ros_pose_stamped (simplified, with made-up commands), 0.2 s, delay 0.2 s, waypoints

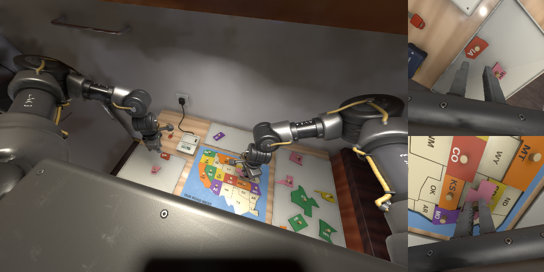R 391 -115 66, 1 0 -100, 86 51 0, 10. L 380 330 114, 0 0 -100, -92 -40 0, 24. Base. Camera 118 19 728, 53 15 -83, 27 -96 0
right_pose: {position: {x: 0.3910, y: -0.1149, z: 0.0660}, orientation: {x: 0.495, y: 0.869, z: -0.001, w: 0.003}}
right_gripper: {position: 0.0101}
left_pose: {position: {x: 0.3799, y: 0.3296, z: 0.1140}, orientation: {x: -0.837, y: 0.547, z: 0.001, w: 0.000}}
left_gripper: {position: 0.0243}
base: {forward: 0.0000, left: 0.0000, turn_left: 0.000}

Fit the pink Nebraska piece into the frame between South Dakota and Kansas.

right_pose: {position: {x: 0.3822, y: -0.1152, z: 0.0600}, orientation: {x: 0.494, y: 0.869, z: -0.001, w: 0.003}}
right_gripper: {position: 0.0001}
left_pose: {position: {x: 0.3799, y: 0.3297, z: 0.1139}, orientation: {x: -0.837, y: 0.547, z: -0.002, w: 0.000}}
base: {forward: 0.0000, left: 0.0000, turn_left: -0.001}
